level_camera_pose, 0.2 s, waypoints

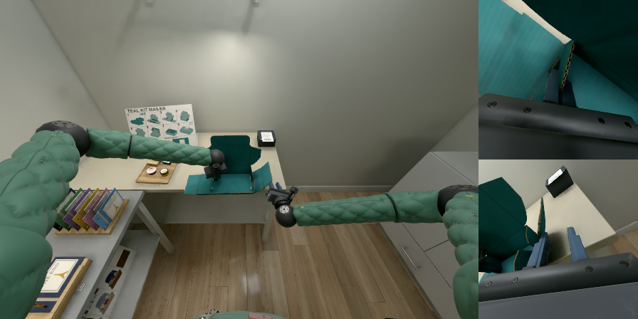R 178 667 543, -6 21 98, 93 37 -2, 31. L -138 726 630, -11 96 24, 92 1 40, 2. Base. Head 0 42. Camera 1543, 0 68 74, 100 0 0
R545667386494521598593537498031 L465681408489596524592501540002 B500500500 E500500

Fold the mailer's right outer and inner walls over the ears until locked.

R540664386493519598585553496046 L465684407488596524592501539000 E501500
